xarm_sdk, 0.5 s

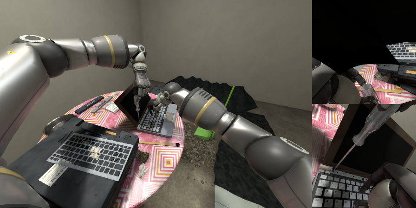R 732 211 75, 0 0 -100, 36 93 0, 7, tips 13 25 105, 13 53 106, 6 37 62, -8 34 55, -18 33 50. L 682 266 196, -27 16 -95, 58 81 -3, 7, tips 14 -25 104, 14 -51 105, 5 -38 52, -9 -36 47, -18 -35 43. Camera 368 35 461, 72 32 -61, 40 -91 0
right.set_servo_cartesian([732.3, 211.2, 75.4, -179.8, 0.1, 158.7])
right.set_gripper_position(76)
right.move_thumb(12.7, 25.2, 104.6)
right.move_index(12.9, 53.1, 105.7)
right.move_middle(5.6, 36.8, 61.8)
right.move_ring(-8.4, 34.2, 55.2)
right.move_little(-18.1, 33.1, 50.1)
left.set_servo_cartesian([682.3, 266.4, 196.0, -178.3, -18.3, 144.1])
left.set_gripper_position(76)
left.move_thumb(13.9, -25.0, 104.0)
left.move_index(13.9, -51.3, 105.3)
left.move_middle(5.5, -38.3, 52.4)
left.move_ring(-8.7, -36.0, 47.1)
left.move_little(-18.3, -34.7, 43.0)

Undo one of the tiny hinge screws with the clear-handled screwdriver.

right.set_servo_cartesian([732.3, 211.2, 75.3, -179.8, 0.1, 158.7])
right.set_gripper_position(74)
right.move_thumb(13.0, 25.8, 104.2)
right.move_index(12.7, 53.3, 105.8)
right.move_middle(5.6, 36.7, 61.9)
right.move_little(-17.9, 33.2, 50.2)
left.set_servo_cartesian([682.3, 266.5, 197.0, -177.8, -17.4, 143.9])
left.set_gripper_position(0)
left.move_thumb(15.9, -41.9, 98.0)
left.move_index(15.8, -35.0, 98.8)
left.move_middle(5.4, -38.3, 52.3)
left.move_ring(-9.0, -35.5, 46.9)
left.move_little(-17.8, -34.0, 43.8)
